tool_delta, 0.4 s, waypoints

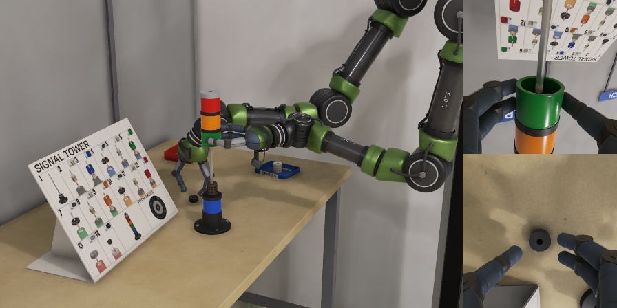R -115 702 1751, -1 100 -2, 95 1 -32, 40, tips 0 -29 145, 12 28 147, -12 28 146. L -52 491 1576, -100 0 6, -6 0 -100, 42, tips 0 29 144, 12 -31 146, -12 -31 146. Base. Camera 744, 0 32 95, 100 1 0

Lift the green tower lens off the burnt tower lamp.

R451587398507454523501t500500500i500500500m500500500 L478564448488500500485t500476491i500523494m500523494 B500500500
